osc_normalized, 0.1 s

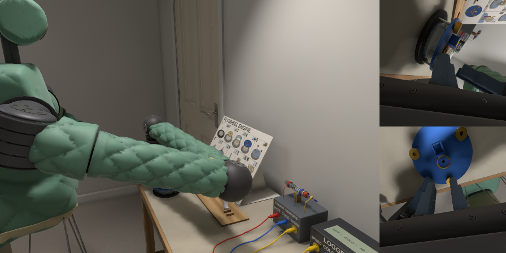R 498 186 97, 0 0 -100, -14 -99 0, 25. L 494 221 51, 53 -78 -31, 32 -16 94, 0. Base. Camera 178 -965 615, 37 89 -26, 92 -40 -5

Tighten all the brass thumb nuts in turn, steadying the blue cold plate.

[0.065, 0.035, -0.001, -0.002, 0.001, 0.251, 0.54, 0.000, 0.000, 0.000, 0.000, 0.000, 0.000, 1.00, 0.000, 0.000, 0.000]
